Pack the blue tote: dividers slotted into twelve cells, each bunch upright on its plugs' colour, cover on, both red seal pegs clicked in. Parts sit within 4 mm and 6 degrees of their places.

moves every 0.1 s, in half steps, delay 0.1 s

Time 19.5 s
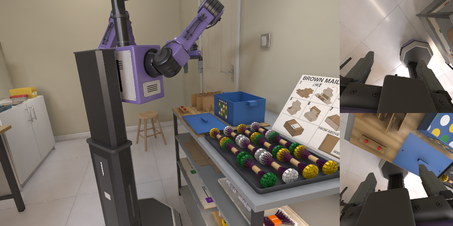C516 R539528563500600500575500434094e548455484 L437531638500600500575500434094e435442561

B510499418
B510499421
B510499424
L498500500 B509499428
B509499432
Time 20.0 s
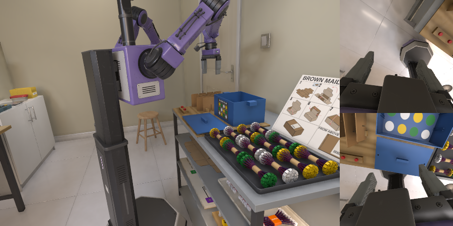C516 R560528534500600500552500415094e545455456 L485531636500600500552500415094e460442563

B508499437
B507499441
B506499446
B506499452
R498500502 L498500500 B505499459
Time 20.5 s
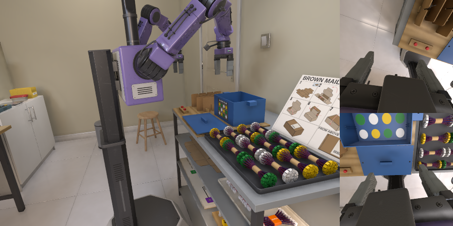C516 R569528509500600500532500405094e537455435 L519531625500600500532500405094e479442559

B505499465
L498500502 B504499471
L498500502 B503499478
B501499484
R498498502 L496500502 B501500491
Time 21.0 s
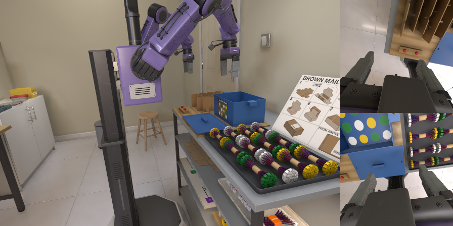C516 R572528496500600500521500402094e531455425 L535531617500600500521500402094e489442555

hold
hold
hold
hold
hold
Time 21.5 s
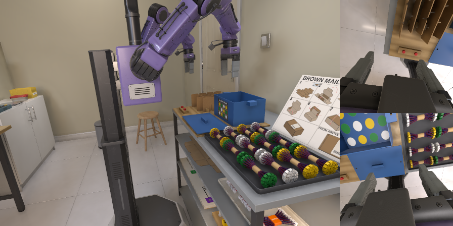C516 R572527495500600500520500402094e530455424 L535531616500600500520500402094e490442555

hold
R502502500500500498500
R512506504500500494500
R526512506502500488500
R544520512502498480500
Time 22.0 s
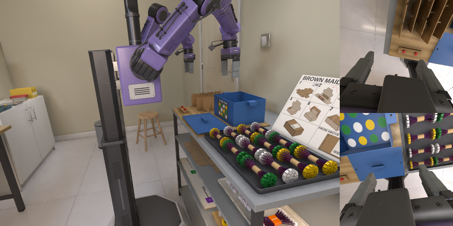C516 R573528496502600500520500402094e531455425 L535531616500600500520500402094e490442555

R560526519506498472500e516516504
R572530527508496464500e520520506
R582532539512492456500e522524506
R588532551518488452500e524526510
R587530569524482448500e528532510
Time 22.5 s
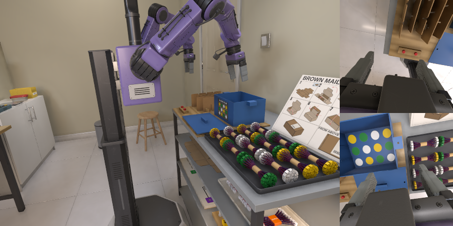C516 R587534501525597506523500403094e534458426 L535531616500600500520500402094e490442555

R579526587530476448500
R565522605536468450500
R541520622544460454500
R515512630548452460500e528542512
R499488618552450464500e518530504
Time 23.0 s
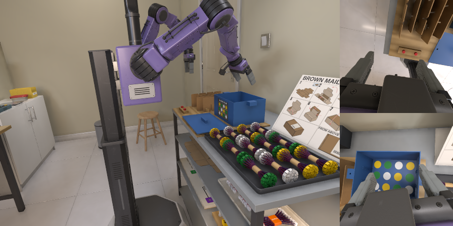C516 R602540521552577536545511411094e540466430 L535531616500600500520500402094e490442555

R495456586552454472500e502504492
R492430548548460480500e486482480
R482426514538460492500e474466474
R466442490524458502500e468462470
R450466470510456514500e466462470
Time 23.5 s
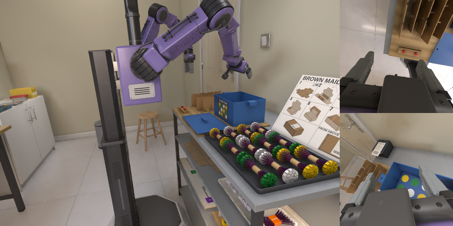C516 R601530535545550574572528437094e540466429 L535531616500600500520500402094e490442555

R440494447492458524500e466462472
R439518421476464530500e464464472
R443536395462472534500e462466474
R449548372450482536500e462468476
R459550354442492533500e464470478
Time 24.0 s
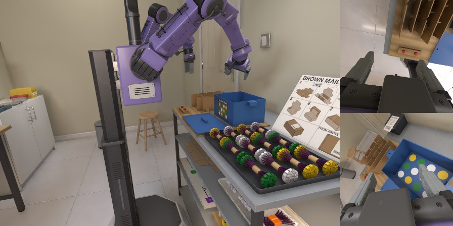C516 R588530521514564576581537454094e533459422 L535532616500600500520500402094e490442555

R471548342436502529500e466474480
R481542334432510525500e468476482
R490532332432516521500e470480484
R495522338436520515500e472482486
R499512348440522509500e474484488
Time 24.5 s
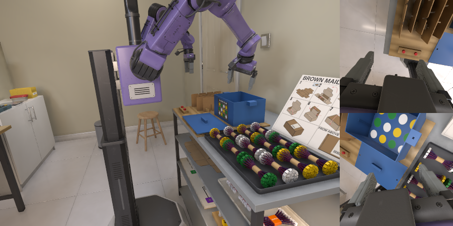C516 R583539490501590543573529438094e525453417 L535531616500600500520500402094e490441555

R501502366448520506500e478488490
R503496386456518504500e482490494
R503494410464516502500e486492496
R505494434474514500500e490494498
R502496462484508500500e494496500
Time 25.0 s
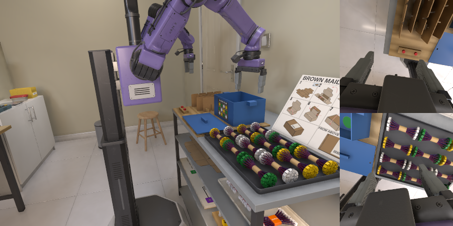C516 R583540460499600505561505421094e521451414 L535531616500600500520500402094e490442555

R502498482492504500500e498498500
hold
hold
hold
R494498518510502504500 L524512482
R488498538522504508500 L550526464
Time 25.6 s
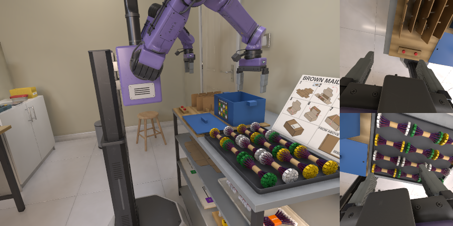C516 R584540457500600500559500419094e520450414 L535531616500600500520500402094e490442555

R483498556532508514500 L576540447e528518500
R481500564538508516460 L591546437500502500460e530518508
R479500568542510518460 L597550431500502500460e532520518
R479496570544510518460 L597550431500502500460e538526516
R477496570542510518471 L597552431500500498468e542530518
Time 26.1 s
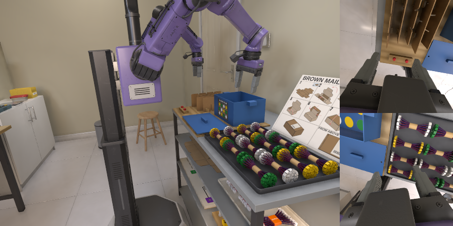C516 R580540468491597522554523419055e522455409 L550539606500600500520500402058e496445555

R479494570542510518500 L595554433500500498500e548538516
R479494570542510518500 L585570439e554546514
R481494570544510518500 L570586451e554550520
R481492568544510518500 L546596468e550550522
R479492570544510518500 L524594484e540546520
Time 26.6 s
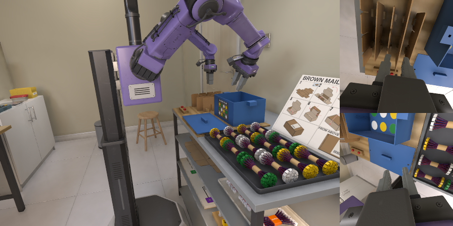C516 R576539483482584551543554427026e526463403 L569553592499600500520500402026e506454559

R479490568542510518500 L508566496e526532510
R479490568542510518500
R481490566544510518500
R481490566544510518500 L498500500
R481490564544510518500
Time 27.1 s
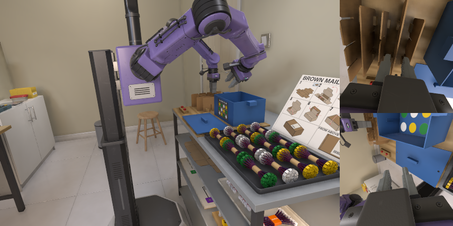C516 R572537498476561576529579446026e531474399 L573565590500600500520500402026e512460561

R481490564542510518500
R481490564542510518500
R483488564544510518500
R483488564544510518500
R483490562542510518500
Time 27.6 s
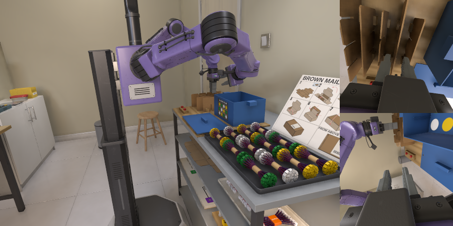C516 R568534512476531592514595472026e536487397 L572565590500600500520500402026e512460561

R483490556540510516500
R486490550534508514500
R490494532524506510500
hold
R498500504
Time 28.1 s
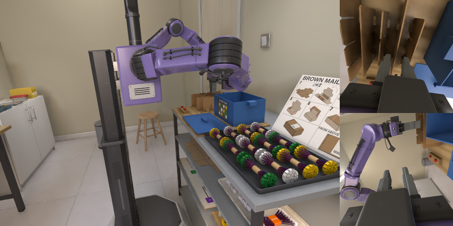C516 R565532523480502598501600498026e540501400 L572565590500600500520500402026e512460561

hold
hold
L500524500
L500548500
L500570500
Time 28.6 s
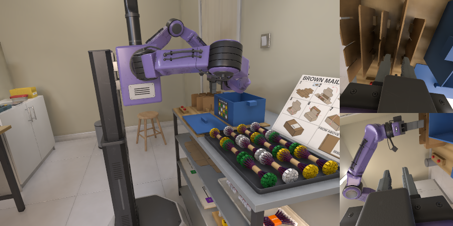C516 R565532524481500598500600500026e540502400 L572567590500600500520500402026e512460561

L500574500
L500566500
L500550500
L500528500
L500512500
